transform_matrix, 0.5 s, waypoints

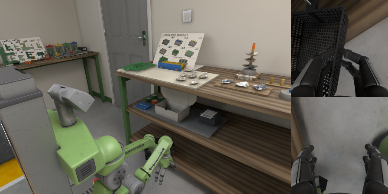R 474 -177 258, 0 0 -100, -100 0 0, 126, tips 18 -74 147, 18 74 147, -18 74 147, -18 -74 147. L 647 18 180, 48 2 -88, -51 -81 -30, 0, tips 19 6 145, 18 -8 146, -18 -8 146, -18 6 146. Base. Camera -193 -705 1180, 65 65 -40, 69 -72 -6
right matrix: 0.001 -1.000 -0.001 0.474 -1.000 -0.001 0.004 -0.177 -0.004 0.001 -1.000 0.258; gripper: 0.126; thumb: 0.018 -0.074 0.147; index: 0.018 0.074 0.147; middle: -0.018 0.074 0.147; ring: -0.018 -0.074 0.147
left matrix: 0.714 -0.508 0.482 0.647 -0.590 -0.807 0.023 0.018 0.377 -0.300 -0.876 0.180; gripper: 0.000; thumb: 0.019 0.006 0.145; index: 0.018 -0.008 0.146; middle: -0.018 -0.008 0.146; ring: -0.018 0.006 0.146
base: 0.000 0.000 0.000

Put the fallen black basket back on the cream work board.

right matrix: 0.001 -1.000 -0.002 0.474 -1.000 -0.001 0.004 -0.177 -0.004 0.002 -1.000 0.259
left matrix: 0.246 -0.869 0.430 0.459 -0.897 -0.372 -0.237 0.088 0.366 -0.328 -0.871 0.207; thumb: 0.019 -0.017 0.131; index: 0.018 0.032 0.116; middle: -0.018 0.031 0.117; ring: -0.018 -0.030 0.118
